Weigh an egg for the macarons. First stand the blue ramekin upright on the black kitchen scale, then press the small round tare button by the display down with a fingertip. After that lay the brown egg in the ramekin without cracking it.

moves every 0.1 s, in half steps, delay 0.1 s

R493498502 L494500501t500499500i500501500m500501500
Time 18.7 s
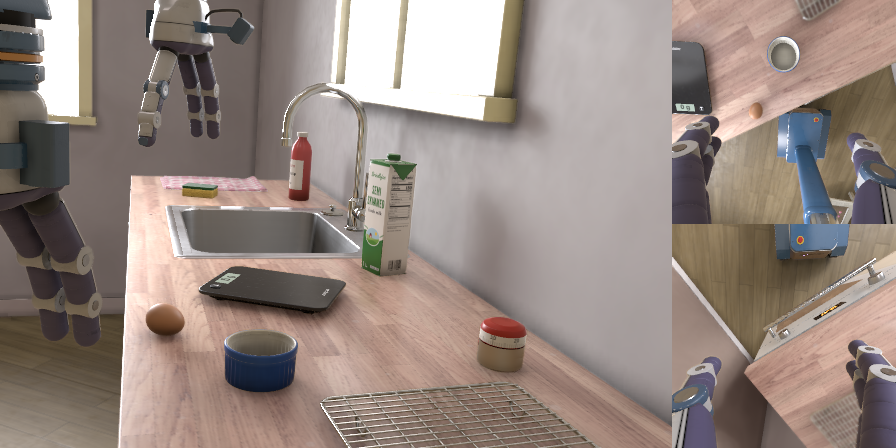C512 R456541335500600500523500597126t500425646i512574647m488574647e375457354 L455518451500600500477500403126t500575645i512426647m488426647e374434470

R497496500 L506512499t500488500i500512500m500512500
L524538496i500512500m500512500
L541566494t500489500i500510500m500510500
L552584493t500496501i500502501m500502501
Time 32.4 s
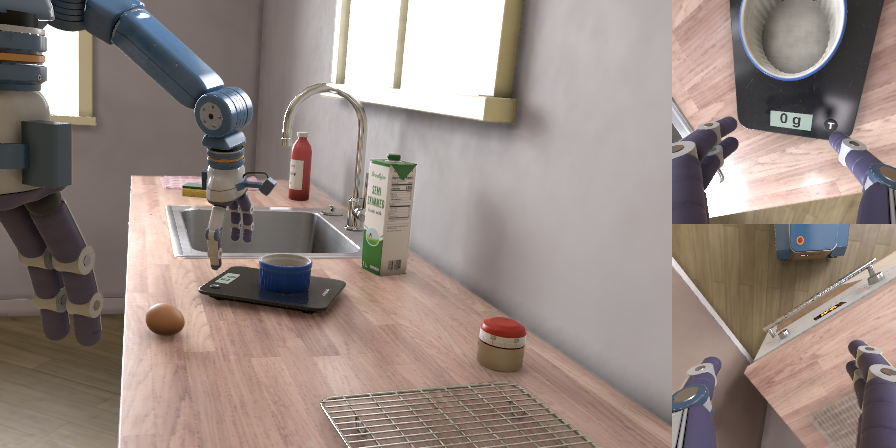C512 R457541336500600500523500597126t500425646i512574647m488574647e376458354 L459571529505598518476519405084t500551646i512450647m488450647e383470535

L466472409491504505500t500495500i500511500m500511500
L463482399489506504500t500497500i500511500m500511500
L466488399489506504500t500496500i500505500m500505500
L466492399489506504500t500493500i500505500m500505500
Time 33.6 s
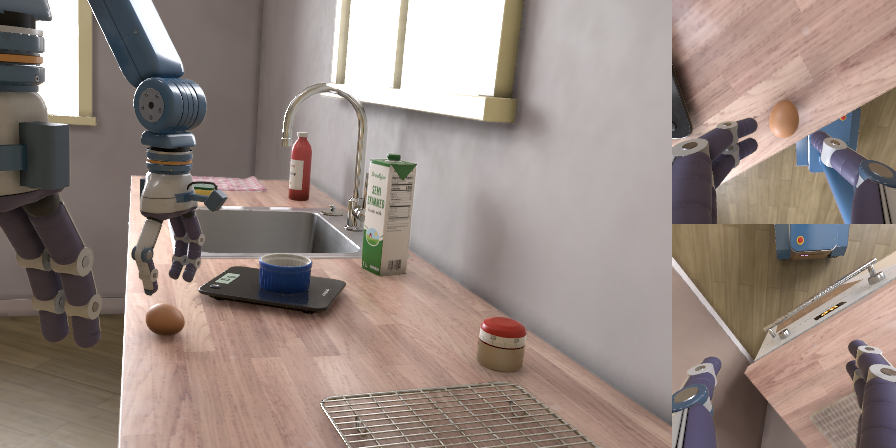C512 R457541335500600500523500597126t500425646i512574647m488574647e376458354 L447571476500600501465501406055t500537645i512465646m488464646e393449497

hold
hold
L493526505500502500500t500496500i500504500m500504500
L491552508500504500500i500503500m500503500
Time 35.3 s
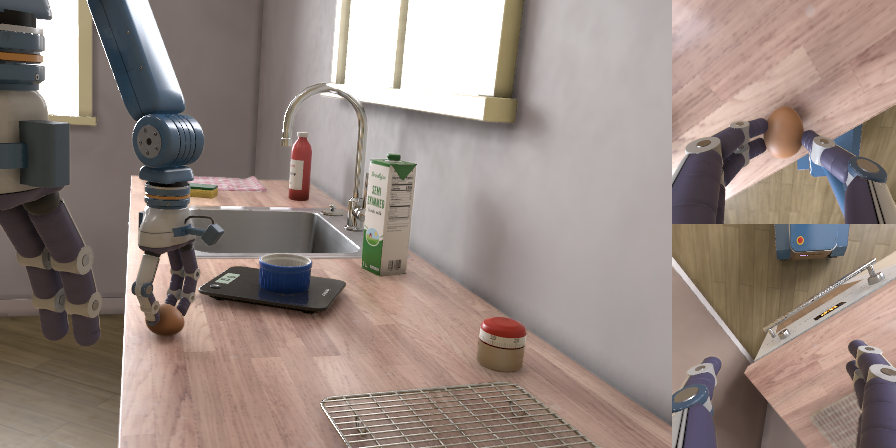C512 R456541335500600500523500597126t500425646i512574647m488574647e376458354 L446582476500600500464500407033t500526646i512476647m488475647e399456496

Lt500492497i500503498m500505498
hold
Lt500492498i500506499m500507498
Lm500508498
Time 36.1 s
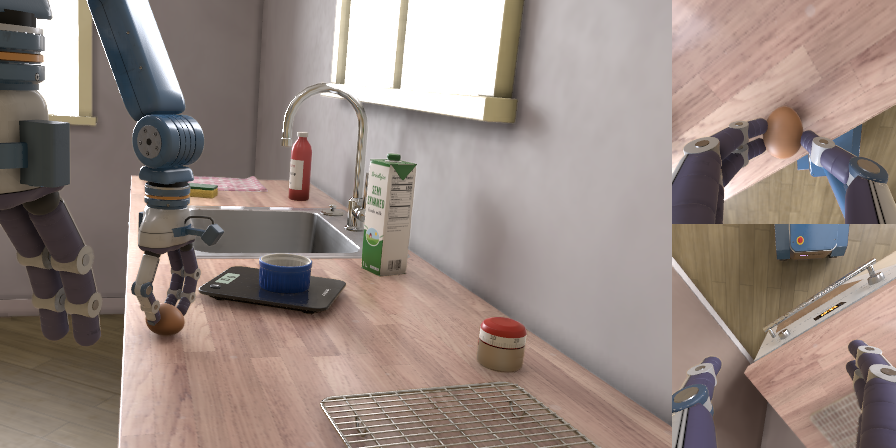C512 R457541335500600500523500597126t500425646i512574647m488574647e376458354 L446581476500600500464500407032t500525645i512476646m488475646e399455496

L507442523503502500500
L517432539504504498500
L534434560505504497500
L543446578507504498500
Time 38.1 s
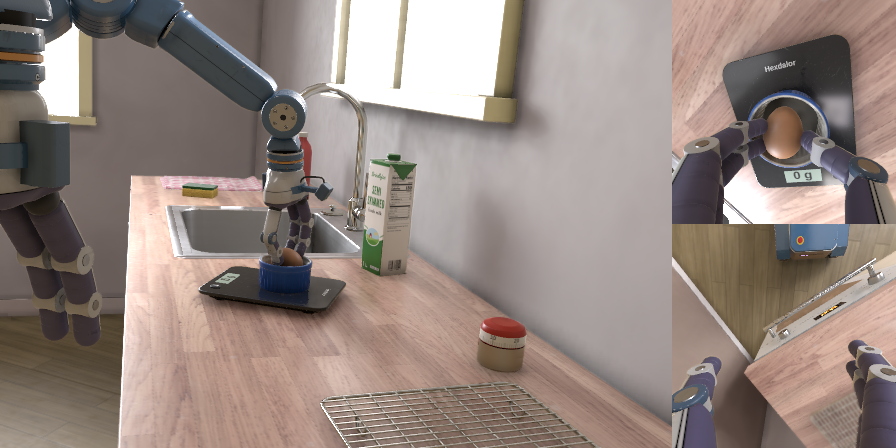C512 R456541335500600500523500597126t500425646i512574647m488574647e376458354 L484572528506599512453514413032t500525645i512476646m488475646e404475514

hold
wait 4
L489498504
L489502504
L489506504
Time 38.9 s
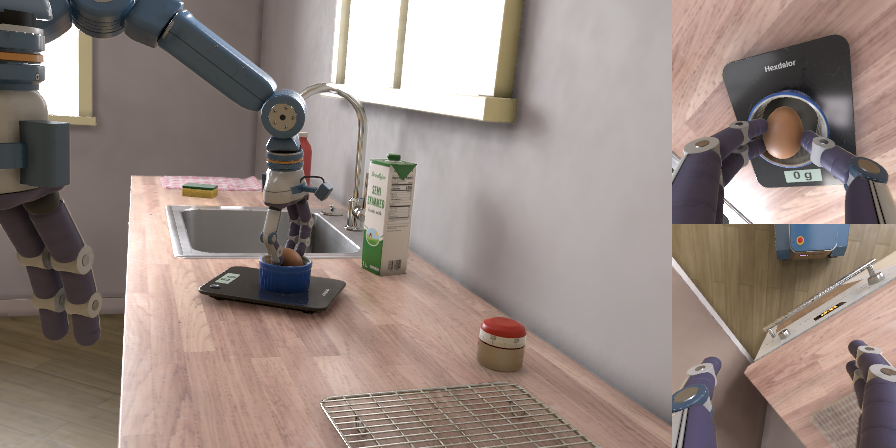C512 R456541335500600500523500597126t500425646i512574647m488574647e376458354 L484573528506599512453514413032t500525645i512476646m488475646e405475514

L489506504
L491504505
L491502505
L489502504
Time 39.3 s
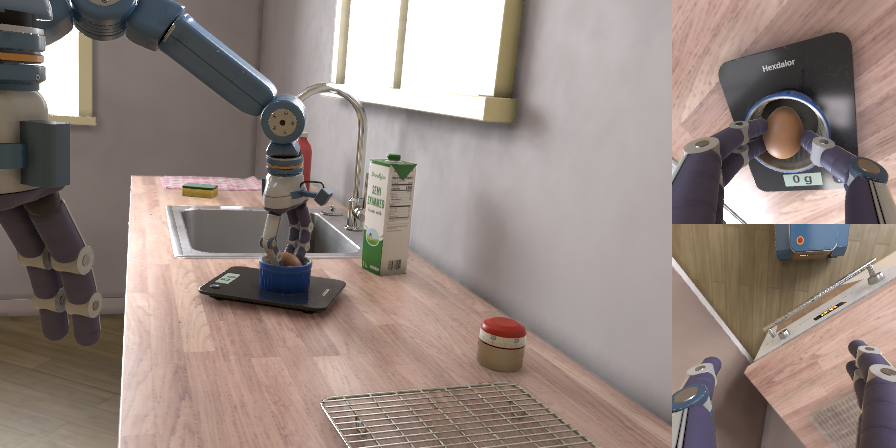C512 R456541335500600500523500597126t500425646i512574647m488574647e376458354 L484575528506599512453514413032t500525645i512476646m488475646e405476513

L489504504
L488504506
hold
L489496504
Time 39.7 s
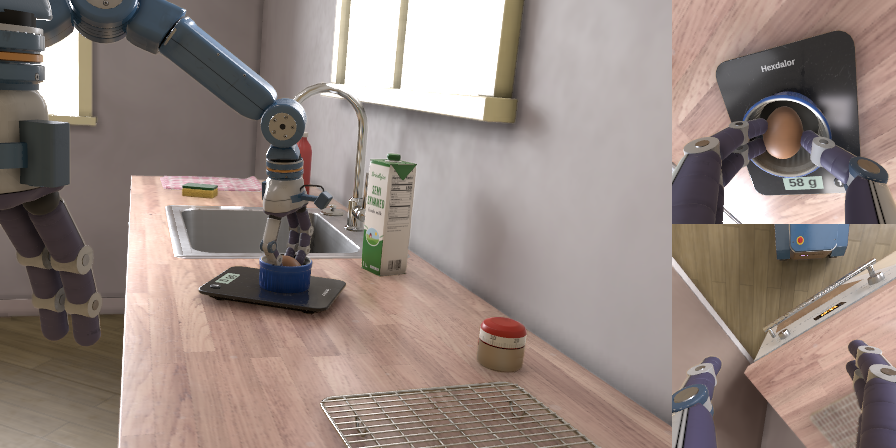C512 R456541335500600500523500597126t500425646i512574647m488574647e376457354 L484576528506599512453514413032t500525645i512476646m488475646e406477513

hold
hold
hold
hold
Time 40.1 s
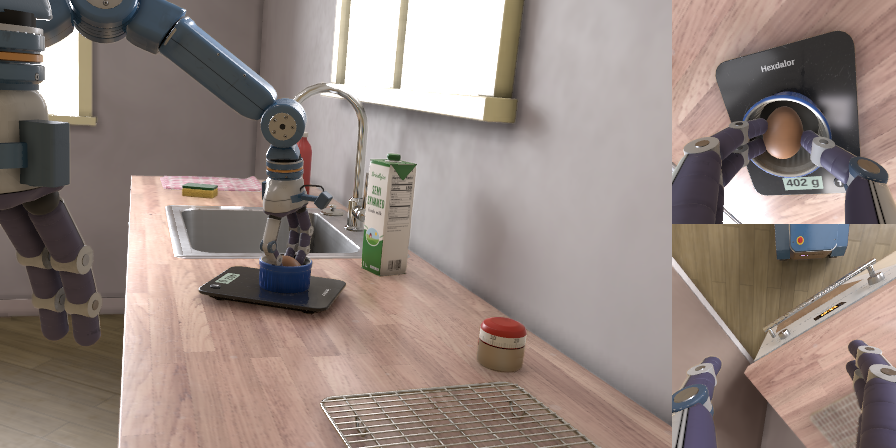C512 R456541335500600500523500597126t500425646i512574647m488574647e376458354 L484576528506599512453514413032t500525645i512476646m488475646e406477513

hold
L488496506t500494499i500504499m500506499
Lt500498500i500501500m500502500
Lt500501500i500499500m500499500
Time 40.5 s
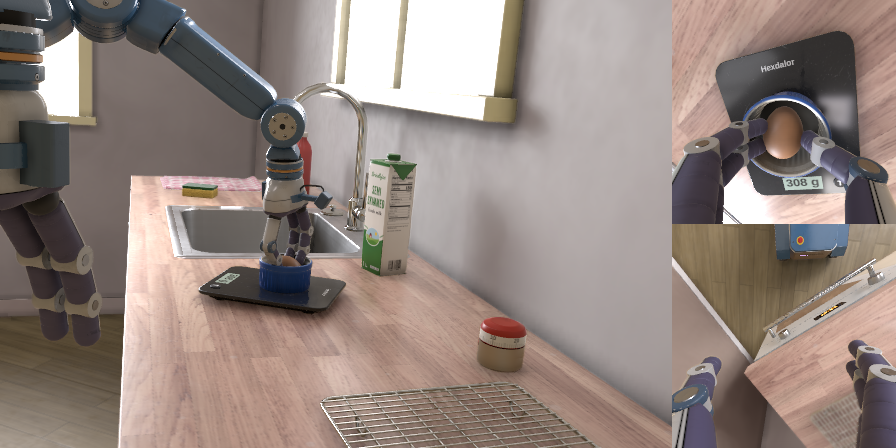C512 R456541335500600500523500597126t500425646i512574647m488574647e376458354 L484576528506599512453514413032t500525645i512476646m488475646e406477513

Lt500503500i500497500m500497500
hold
Lm500497500
hold
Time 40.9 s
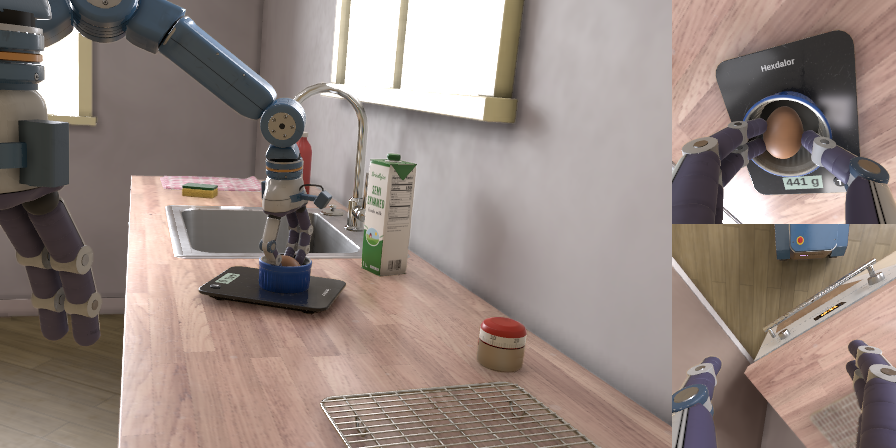C512 R456541335500600500523500597126t500425646i512574647m488574647e376458354 L484576528506599512453514413034t500526645i512475646m488475646e405477513

Lt500503500i500497500m500496500
hold
Lt500504500i500496501m500495501
Li500496501
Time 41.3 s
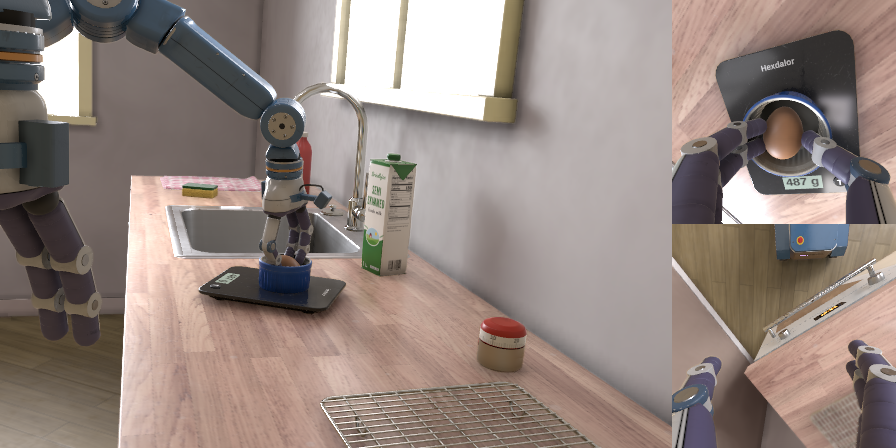C512 R456541335500600500523500597126t500425646i512574647m488574647e376458354 L484576528506599512453514413034t500526645i512474646m488474646e405477513

Lt500505500m500494501
L491496505i500496501
L491494505t500506501m500494501
L491492505t500506501m500494501
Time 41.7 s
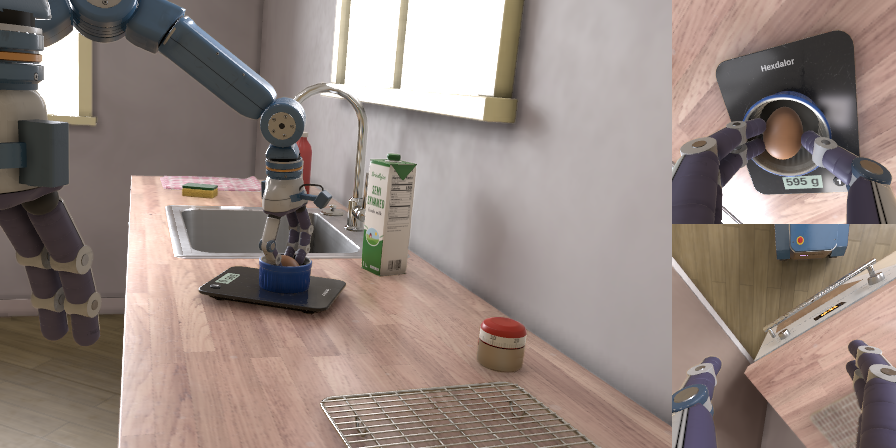C512 R456541335500600500523500597126t500425646i512574647m488574647e376458354 L484575528506599512453514413035t500526644i512474646m488473646e405477513

L489482507i500496500m500494501
L488472506t500505501m500494501
L489454504i500499500
L489446504t500499501i500501500m500502500
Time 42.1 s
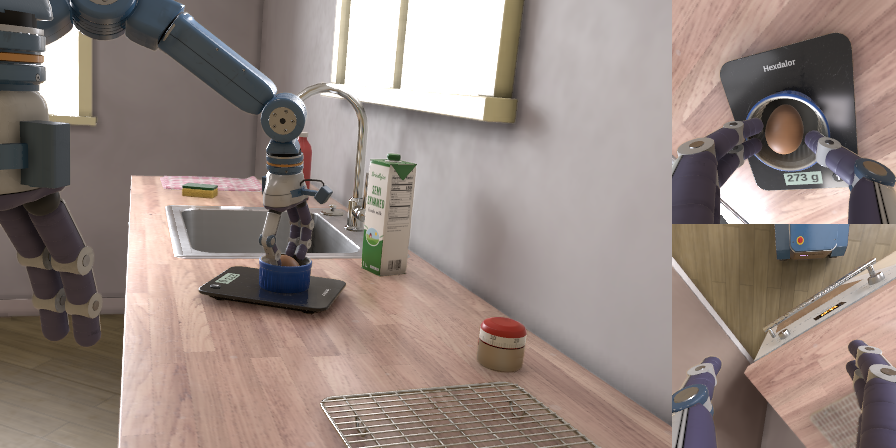C512 R457541335500600500523500597126t500425646i512574647m488574647e376458354 L484572528506599512453514413046t500532645i512470647m488468647e404474514

L489460504t500498500m500504499
hold
Li500501500
L491498505m500501500
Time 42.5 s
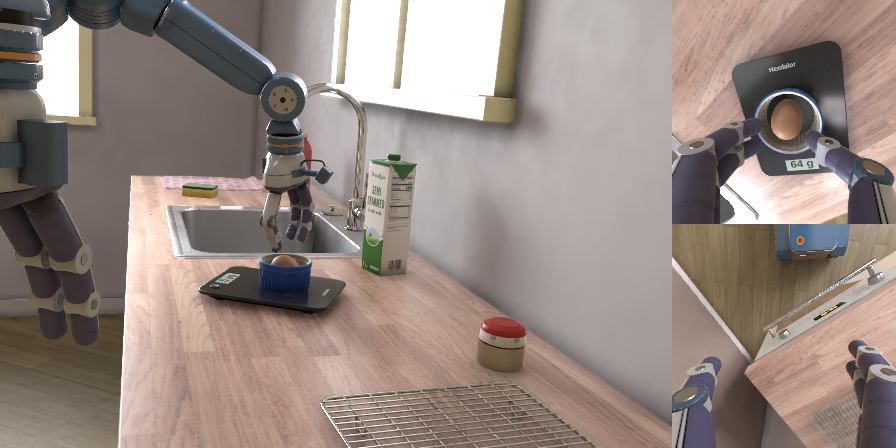C512 R456541335500600500523500597126t500425646i512574647m488574647e376458354 L484566528506599512453514413042t500530645i512471647m488471646e403472514

L488494506t500506500i500494500m500494500
L482474503t500511500i500488500m500489500
L473456499i500489500
L464446494
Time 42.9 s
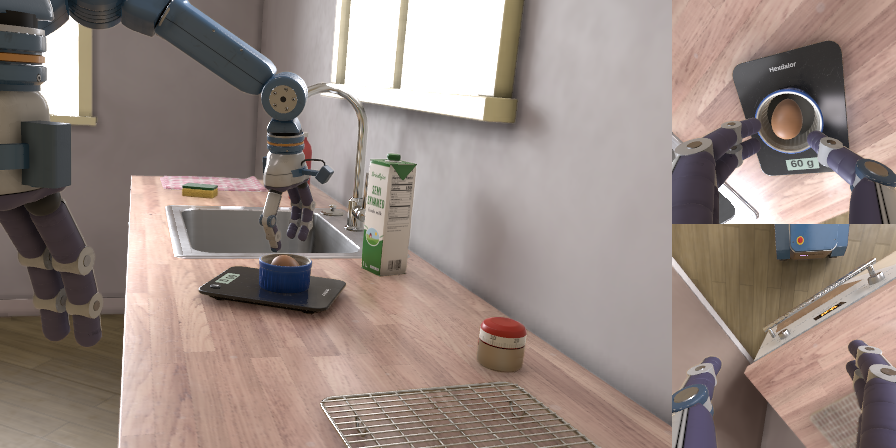C512 R457541335500600500523500597126t500425646i512574647m488574647e376458354 L484563528506599512453514413056t500537645i512464647m488464646e400469515

L455450492t500503500
L451452491
L448458492
L448462492
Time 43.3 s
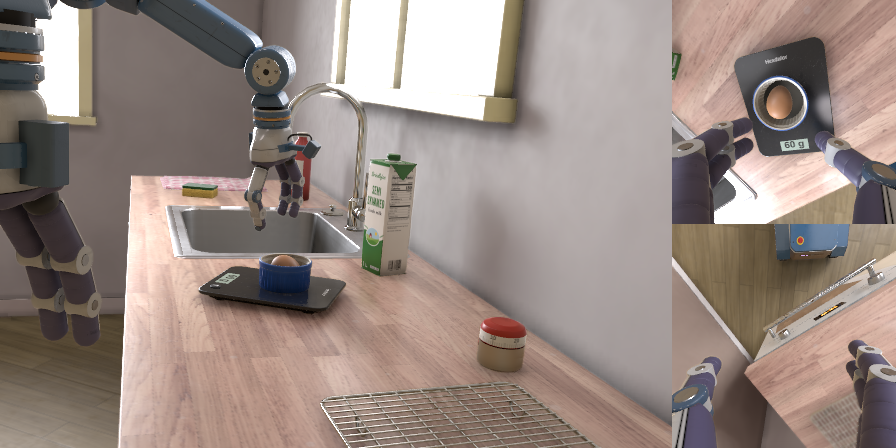C512 R456541335500600500523500597126t500425646i512574647m488574647e376458354 L477553525507599512453514413064t500541645i512460647m488460646e391462520

L452468493
L465478495
hold
hold
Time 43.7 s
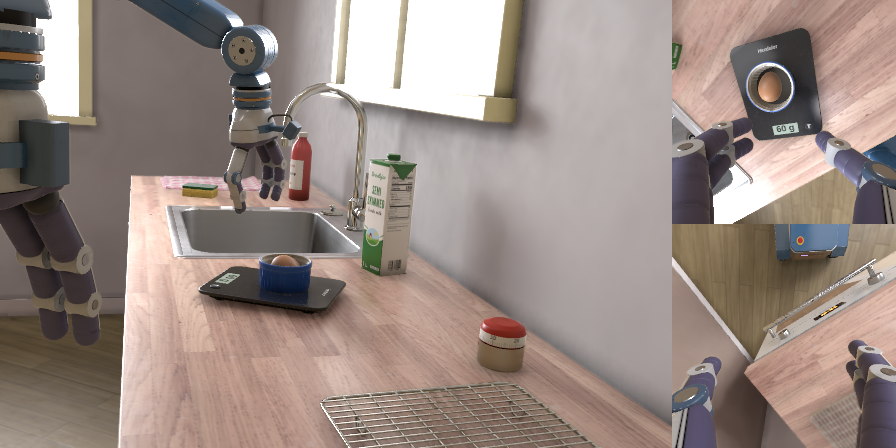C512 R456541335500600500523500597126t500425646i512574647m488574647e376458354 L470548523507599512453514413064t500542645i512460647m488460646e386459524

hold
hold
hold
hold
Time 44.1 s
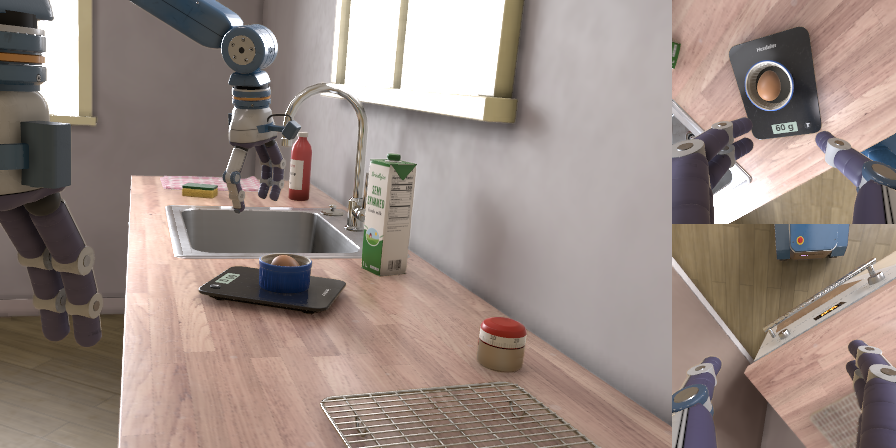C512 R457541335500600500523500597126t500425646i512574647m488574647e376458354 L470549523506599512453514413064t500542645i512460647m488460646e386459524

hold
hold
hold
hold
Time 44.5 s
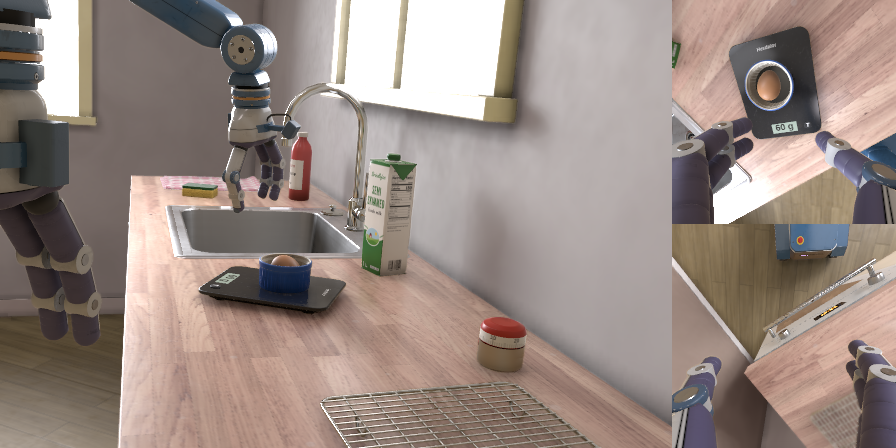C512 R456541335500600500523500597126t500425646i512574647m488574647e376458354 L470548523506599512453514413064t500542645i512460647m488460646e386459524

hold
hold
hold
hold
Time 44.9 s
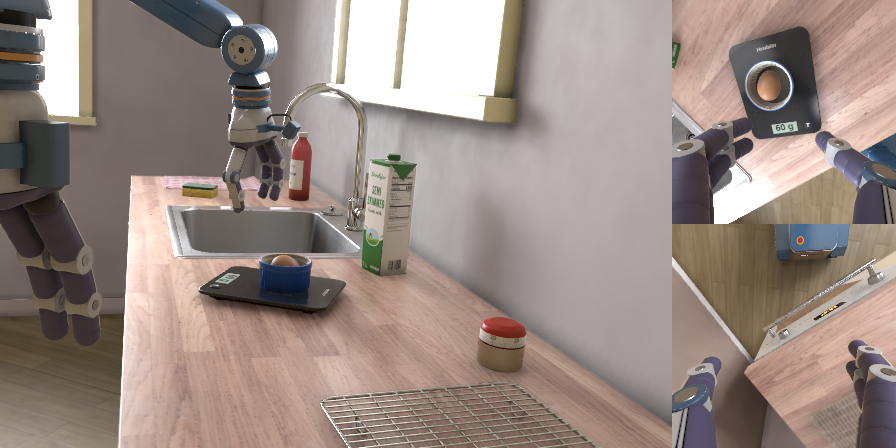C512 R456541335500600500523500597126t500425646i512574647m488574647e376458354 L470548523506599512453514413064t500542645i512460647m488460646e386459524

hold
hold
hold
hold
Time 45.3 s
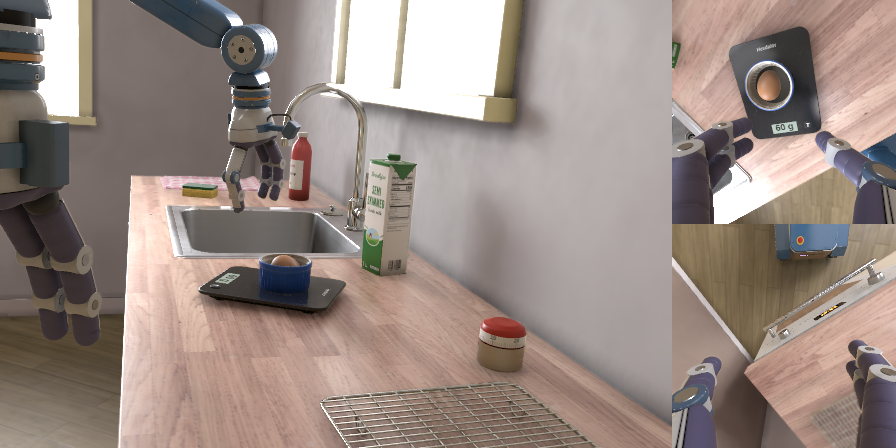C512 R456541335500600500523500597126t500425646i512574647m488574647e376458354 L470548523506599512453514413064t500542645i512460647m488460646e386459524

done
